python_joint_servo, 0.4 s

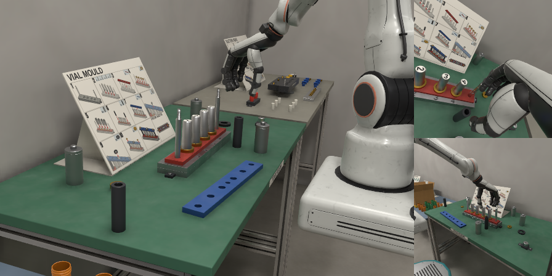R joints 48 10 112 32 37 -72, 516 -362 202, 3 0 -100, 96 -27 3, 68, tips 22 22 176, 30 111 178, 6 111 178, -17 112 173, -39 115 155. Torso joints 507. Base. Camera 31 1015 480, 38 -88 -30, -91 -41 5
arm.servo_j([0.837, 0.167, 1.953, 0.551, 0.638, -1.257])
arm.gripper.move(0.068)
arm.move_thumb(0.022, 0.022, 0.176)
arm.move_index(0.030, 0.111, 0.178)
arm.move_middle(0.006, 0.111, 0.178)
arm.move_ring(-0.017, 0.112, 0.173)
arm.move_little(-0.039, 0.115, 0.155)
torso.move(0.507)
base.move(0.000, 0.000, 0.000)

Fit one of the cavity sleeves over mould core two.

arm.servo_j([0.799, 0.099, 2.078, 0.359, 0.405, -0.731])
arm.gripper.move(0.067)
